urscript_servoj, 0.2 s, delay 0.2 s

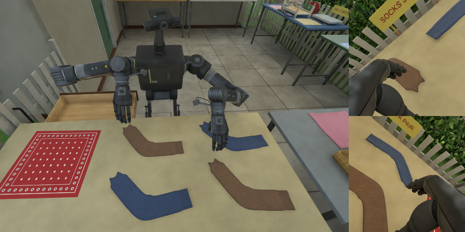R joints 116 52 -76 133 80 -97 79, 408 -162 334, 0 0 -100, 100 0 0, 96, tips 15 -12 123, 21 106 124, 4 106 125, -13 107 122, -28 104 102. L joints 69 47 -40 114 52 -98 45, 532 240 249, 0 0 -100, -100 0 0, 96, tips 15 12 123, 21 -106 124, 4 -106 125, -13 -107 122, -28 -104 102. Torso joints 192. Base. Camera 988 3 902, -69 7 -72, 8 100 2
servoj([2.0288, 0.9000, -1.3296, 2.3159, 1.4005, -1.6922, 1.3815]) # right
rq_move(0) # right
set_thumb([0.015, -0.012, 0.123]) # right
set_index([0.021, 0.106, 0.124]) # right
set_middle([0.004, 0.106, 0.125]) # right
set_ring([-0.013, 0.107, 0.122]) # right
set_little([-0.028, 0.104, 0.102]) # right
servoj([1.2129, 0.8270, -0.7038, 1.9825, 0.8990, -1.7041, 0.7790]) # left
rq_move(0) # left
set_thumb([0.015, 0.012, 0.123]) # left
set_index([0.021, -0.106, 0.124]) # left
set_middle([0.004, -0.106, 0.125]) # left
set_ring([-0.013, -0.107, 0.122]) # left
set_little([-0.028, -0.104, 0.102]) # left
set_torso([0.192])
set_base([0.000, 0.000, 0.0000])

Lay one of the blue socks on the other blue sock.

servoj([2.0327, 0.9027, -1.3259, 2.3243, 1.4056, -1.6955, 1.3873]) # right
servoj([1.2127, 0.8305, -0.7011, 1.9931, 0.9013, -1.7084, 0.7842]) # left
set_base([0.092, 0.008, -0.0018])
